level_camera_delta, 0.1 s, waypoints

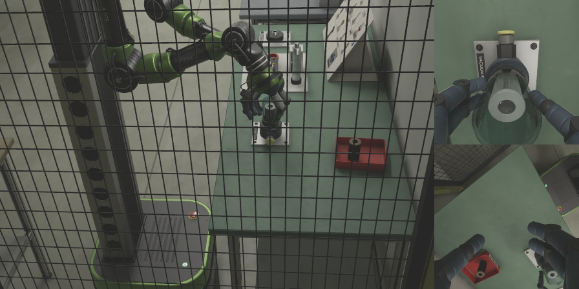R 68 914 1269, 1 100 0, -81 0 58, 54, tips 0 -36 146, 12 35 146, -12 35 147. L 108 1114 1579, -1 100 0, 98 1 -22, 53, tips 0 36 145, 12 -34 146, -12 -34 146. Base. Camera 1222, -4 62 78, 100 6 0

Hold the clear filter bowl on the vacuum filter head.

R501500500500500500499t500500500i500500500m500500500 L501500500500422499503t500501500i500498500m500498500 B500501500
